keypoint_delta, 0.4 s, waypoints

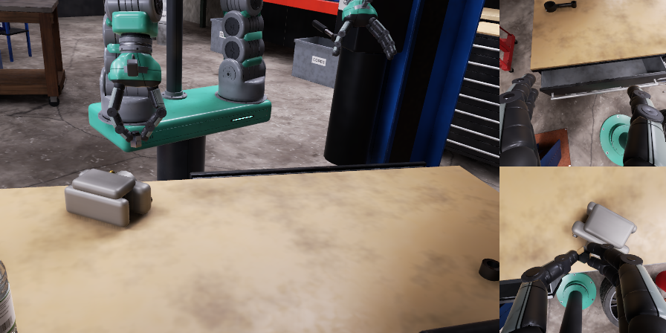R -189 339 827, 5 95 -32, -98 -1 -19, 11, tips 0 -14 145, 12 14 146, -12 13 146. L 319 231 1242, 9 72 -69, -100 4 -8, 126, tips 0 75 145, 12 -74 147, -12 -74 147. Camera 1350, 3 43 90, 100 -8 0

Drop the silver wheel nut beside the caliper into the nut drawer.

R575512564491500500513500504t500511495i500490496m500492497 L500500500500500500500500500
